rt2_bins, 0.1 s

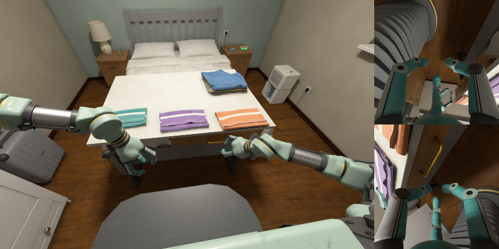R 454 -266 828, 53 27 -80, -83 -1 -56, 25, tips 0 -20 146, 18 11 146, -18 11 146. L 375 116 915, -13 -31 -94, 83 48 -27, 40, tips 0 28 147, 24 -14 147, -24 -14 147. Base. Head -8 48. Camera 103 -12 1434, 66 -9 -74, -14 -99 0

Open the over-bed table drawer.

0 133 126 124 131 123 131 222 128 128 128 127 127 128 128 128 128 128 128 128 128 128 128 183 128 128 128 128 128 128 128 128 128 128 128 128 128 128
